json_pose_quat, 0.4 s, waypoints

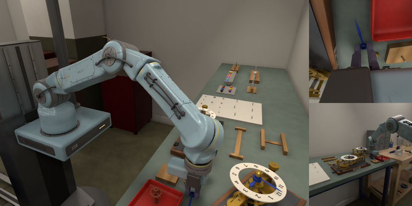R 713 -123 13, 1 -1 -100, -100 1 -1, 14. Base. Camera 781 -530 461, -39 83 -41, 91 42 0
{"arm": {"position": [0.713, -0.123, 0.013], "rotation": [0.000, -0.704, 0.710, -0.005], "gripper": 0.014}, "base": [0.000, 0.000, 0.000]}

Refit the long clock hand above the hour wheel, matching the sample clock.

{"arm": {"position": [0.712, -0.121, 0.053], "rotation": [0.000, -0.707, 0.707, -0.005], "gripper": 0.000}}
